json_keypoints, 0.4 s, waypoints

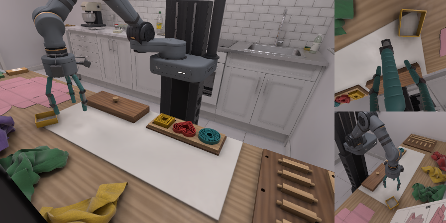R 538 -182 80, -1 2 -100, 31 -95 -2, 96. Camera 901 440 437, -76 -41 -50, -49 87 4
{"arm": {"points": [539.0, -184.0, 200.2, 520.4, -126.7, 81.4, 555.7, -236.7, 79.0]}}

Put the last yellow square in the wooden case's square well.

{"arm": {"points": [591.4, -269.3, 184.5, 572.9, -213.8, 64.8, 609.3, -323.5, 64.1]}}
